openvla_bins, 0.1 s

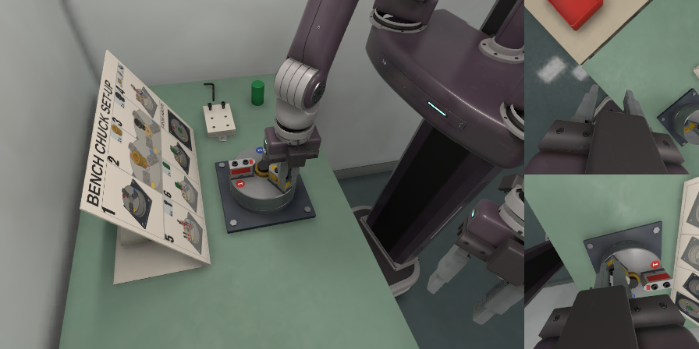R 52 3 643, -3 64 77, -98 12 -13, 11. L 253 155 396, -26 80 55, -78 -51 37, 48. Base. Camera 624, 4 -63 -77

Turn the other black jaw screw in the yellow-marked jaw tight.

126 128 128 127 152 158 0 128 128 128 128 128 128 130 128 128 128
